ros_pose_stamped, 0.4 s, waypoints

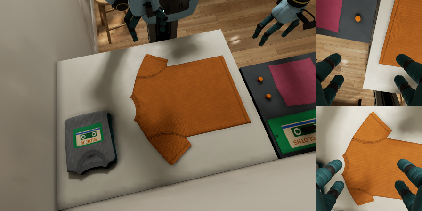R 422 -161 304, 0 -1 -100, -17 99 0, 78, tips 19 -46 131, 19 48 131, -19 48 131, -19 -48 131. L 499 274 244, 0 0 -100, 17 -99 0, 78, tips 19 46 131, 19 -48 132, -19 -48 132, -19 48 131. Base. Camera 867 -203 754, -35 4 -93, 21 98 -4
right_pose: {position: {x: 0.4222, y: -0.1612, z: 0.3035}, orientation: {x: 0.085, y: -0.996, z: 0.003, w: 0.002}}
right_gripper: {position: 0.0781}
right_thumb: {thumb_x: 0.0186, thumb_y: -0.0462, thumb_z: 0.1310}
right_index: {index_x: 0.0186, index_y: 0.0481, index_z: 0.1312}
right_middle: {middle_x: -0.0186, middle_y: 0.0481, middle_z: 0.1312}
right_ring: {ring_x: -0.0186, ring_y: -0.0481, ring_z: 0.1312}
left_pose: {position: {x: 0.4991, y: 0.2740, z: 0.2439}, orientation: {x: 0.996, y: 0.085, z: -0.002, w: 0.000}}
left_gripper: {position: 0.0782}
left_thumb: {thumb_x: 0.0186, thumb_y: 0.0463, thumb_z: 0.1314}
left_index: {index_x: 0.0186, index_y: -0.0481, index_z: 0.1315}
left_middle: {middle_x: -0.0186, middle_y: -0.0481, middle_z: 0.1315}
left_ring: {ring_x: -0.0186, ring_y: 0.0478, ring_z: 0.1315}
base: {forward: 0.0000, left: 0.0000, turn_left: 0.000}

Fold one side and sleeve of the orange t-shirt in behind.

right_pose: {position: {x: 0.4015, y: -0.1612, z: 0.2612}, orientation: {x: 0.244, y: -0.970, z: 0.002, w: 0.001}}
right_gripper: {position: 0.0441}
right_thumb: {thumb_x: 0.0186, thumb_y: -0.0274, thumb_z: 0.1313}
right_index: {index_x: 0.0186, index_y: 0.0306, index_z: 0.1314}
right_middle: {middle_x: -0.0186, middle_y: 0.0306, middle_z: 0.1314}
right_ring: {ring_x: -0.0186, ring_y: -0.0306, ring_z: 0.1314}
left_pose: {position: {x: 0.4864, y: 0.2726, z: 0.2215}, orientation: {x: 0.969, y: 0.245, z: -0.001, w: 0.001}}
left_gripper: {position: 0.0455}
left_thumb: {thumb_x: 0.0186, thumb_y: 0.0287, thumb_z: 0.1314}
left_index: {index_x: 0.0186, index_y: -0.0309, index_z: 0.1315}
left_middle: {middle_x: -0.0186, middle_y: -0.0309, middle_z: 0.1315}
left_ring: {ring_x: -0.0186, ring_y: 0.0306, ring_z: 0.1315}
base: {forward: -0.0001, left: -0.0003, turn_left: 0.000}
